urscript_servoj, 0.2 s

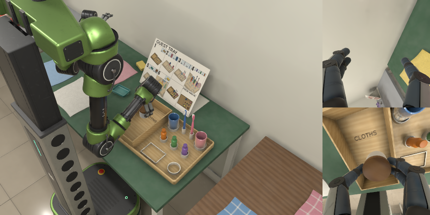R joints -5 -18 129 40 -98 113, 345 -125 144, 0 1 -100, -13 -99 -1, 46, tips 0 -32 145, 12 32 147, -12 31 147. L joints 32 14 99 0 -86 -15, 628 537 236, 85 33 -40, -42 -3 -91, 118, tips 0 68 146, 12 -67 147, -12 -67 147. Torso joints 687. Base. Camera -362 -972 1312, 49 49 -72, 72 -70 0
servoj([-0.0885, -0.3089, 2.2457, 0.7004, -1.7119, 1.9732]) # right
rq_move(162) # right
set_thumb([0.000, -0.032, 0.145]) # right
set_index([0.012, 0.032, 0.147]) # right
set_middle([-0.012, 0.031, 0.147]) # right
servoj([0.5628, 0.2392, 1.7301, 0.0034, -1.4992, -0.2662]) # left
rq_move(16) # left
set_thumb([0.000, 0.068, 0.146]) # left
set_index([0.012, -0.067, 0.147]) # left
set_middle([-0.012, -0.067, 0.147]) # left
set_torso([0.687])
set_base([0.000, 0.000, 0.0000])

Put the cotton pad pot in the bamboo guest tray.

servoj([0.1268, -0.3136, 2.2565, 0.6919, -1.7292, 1.9640]) # right
rq_move(192) # right
set_thumb([0.000, -0.018, 0.142]) # right
set_index([0.012, 0.021, 0.145]) # right
set_middle([-0.012, 0.021, 0.145]) # right
set_base([0.000, 0.000, 0.0001])
